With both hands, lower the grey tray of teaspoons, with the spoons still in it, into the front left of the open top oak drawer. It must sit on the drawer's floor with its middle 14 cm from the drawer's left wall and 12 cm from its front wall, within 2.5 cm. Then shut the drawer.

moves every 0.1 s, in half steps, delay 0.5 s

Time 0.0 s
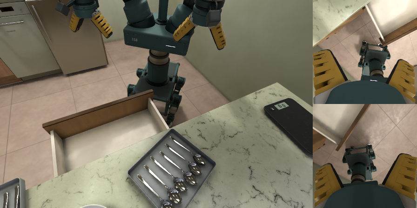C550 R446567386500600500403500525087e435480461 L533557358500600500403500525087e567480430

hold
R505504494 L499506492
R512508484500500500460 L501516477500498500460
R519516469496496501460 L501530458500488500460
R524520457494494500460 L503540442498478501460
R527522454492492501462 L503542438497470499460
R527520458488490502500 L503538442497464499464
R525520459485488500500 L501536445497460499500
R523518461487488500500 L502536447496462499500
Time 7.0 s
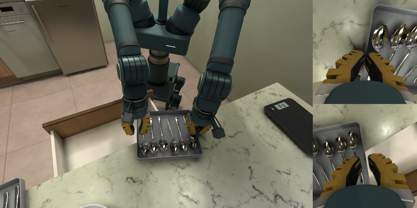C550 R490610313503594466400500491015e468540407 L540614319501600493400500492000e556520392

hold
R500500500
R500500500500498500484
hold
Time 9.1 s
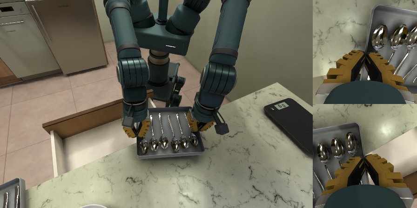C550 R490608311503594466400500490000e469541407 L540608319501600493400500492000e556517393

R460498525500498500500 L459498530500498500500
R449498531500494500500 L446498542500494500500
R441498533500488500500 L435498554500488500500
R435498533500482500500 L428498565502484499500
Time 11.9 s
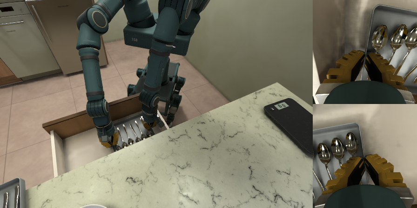C550 R456668328516594469411500454000e440572410 L500668354503600494411500455000e517545392

R501504502500500500510 L500504500500500500510
R501504502500500500508 L500504500500500500508
hold
hold
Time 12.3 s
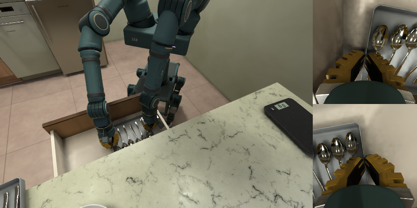C550 R456669328516594469411500454000e440573410 L500669354503600493411500455000e517545392

hold
hold
R499492498 L500494500
R499480498 L500482500
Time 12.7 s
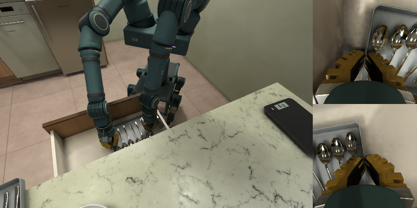C550 R456669328516594469411500454000e440572410 L500669354503600493411500455015e517546392

R500462500 L500468500
R501448502 L501454502
R500428500 L500438500
R500410500 L500422500
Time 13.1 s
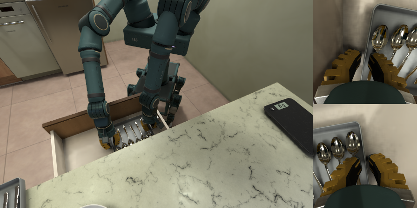C550 R456669328516594469411500454016e440572410 L500669354503600493411500455016e517545392

R499394504 L500408500
R496392520499500498500e471400520 L500404500
R489410543497500497500e462398531 L504406501
R483430571492500496500e453394544 L508404506e535424525
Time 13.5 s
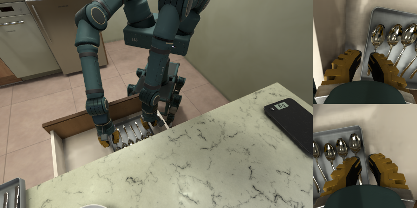C550 R456660328516594469411500454016e438562410 L500661354503600493411500455016e518537393

R479458593490500495500 L523410514e541426525
R477484606487500493500 L540420521e545428530
R474500611487500492500 L557432528e548432531
R476506608487498492500 L570450535e549442529
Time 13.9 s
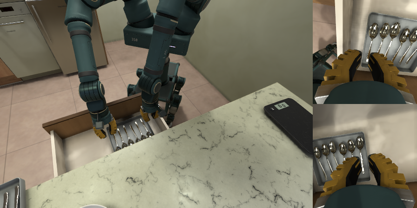C550 R456639331516593468411500455016e432540414 L500642354503600493411500455016e521520398

R475514607487498493500 L579460538e553448527
R478532603489500493500 L580470542e553454527
R482554583489500493500 L580476542e553460527
R487574557490500495500 L575478539e550466526
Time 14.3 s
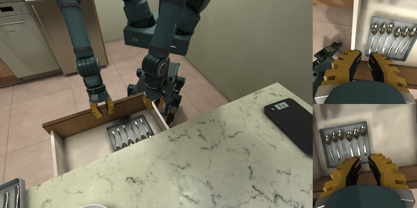C550 R451631351519590460411499455016e425522424 L506624357503600493411500455016e530505404

R493574530 L562482531e541472523
R498562513497500499500 L547486523e531480518
R499536503 L528492514e518490511
R498518501 Le508496504
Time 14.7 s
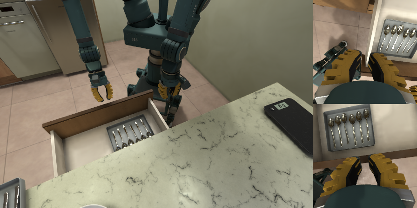C550 R446636373524585452411500454016e423518427 L523616366503600493411500455016e542494410

hold
hold
L500500500
R503500495
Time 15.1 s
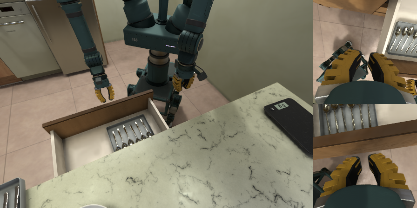C550 R445650379526582449411500454016e423528422 L535612372503600493411500455016e549490414

R507500487
R512500477
R517500467497500499500
R525500452495500497500
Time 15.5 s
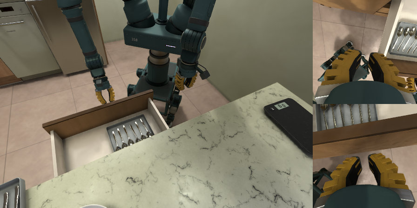C550 R445651379526582449411500454016e423529422 L536612372503600493411500455016e549490414

R534500435492500494500
R544500415485500492500
R549500405482500491500
R550500406482500491500
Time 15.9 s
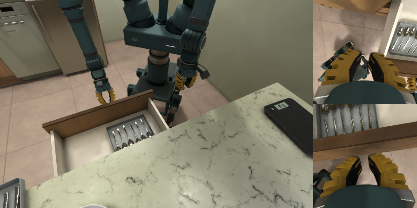C550 R447651374526582448411500454016e424530421 L536612372503600493411500455016e549490414

R550498406482500491500
R548498407482500491500
R549498405480500490500
R549498405480500490500
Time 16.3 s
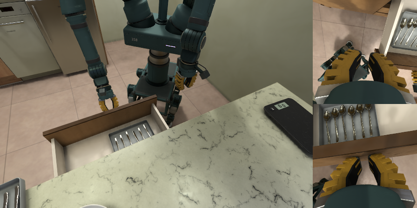C550 R455651359530576442411500454016e427536417 L536612372503600493411500455016e549490414

R548498407482500491500
R547498410486500494500
R545498417491500497500
R540498427
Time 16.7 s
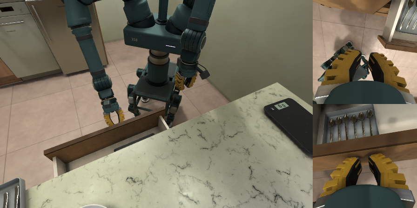C550 R465651339535565433411500454016e431548413 L536612372503600493411500455016e549490414

R532500442
R530502457500498500500
R523502467e492584521
R509500474498502501500e488580523
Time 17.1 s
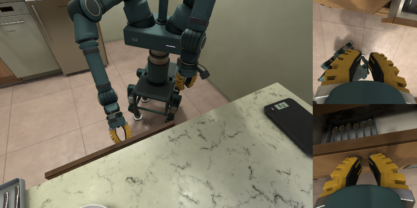C550 R475651320538556427411500454016e436563411 L536612372503600493411500455016e549490414

R498500482e499556515
R498498488
R503502495500500500500
R503500495
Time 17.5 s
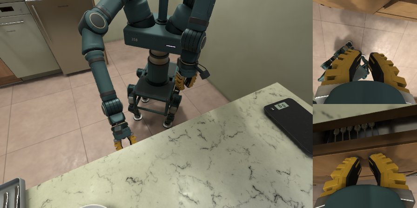C550 R482651310539556427412500453016e438578412 L536612372503600493411500455016e549490414

hold
hold
R499498504 L499500498500500500540
R499496517499498498500e495442485 L499500498500500500540
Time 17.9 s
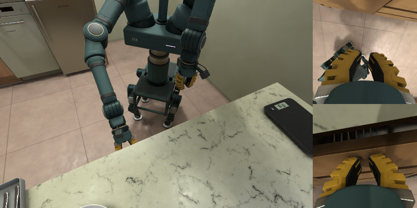C550 R481651308538556426411500454016e438586415 L536612372503600493411500455016e549490414

R495496529502498499540 L500500500500500500540
R475490546502500499540 L501500502500500500540
R462486560500502500540 L500500500500500500540
R457488570501502502540 L499500498500500500540
R457486577501500502540 L500500500500500500530
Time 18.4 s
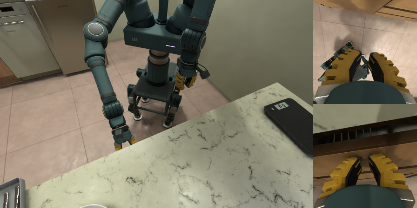C550 R481651308538556426411500454016e437581413 L536612372503600493411500455016e549490414

R465488568
R477492552
R490496528
hold
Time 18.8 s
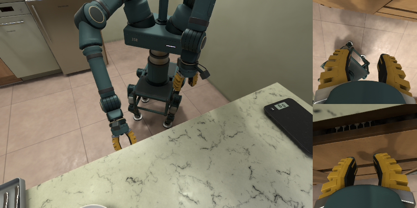C550 R476649319538555426411500454060e436559410 L536612372503600493411500455057e549490414

R501500502
hold
hold
hold
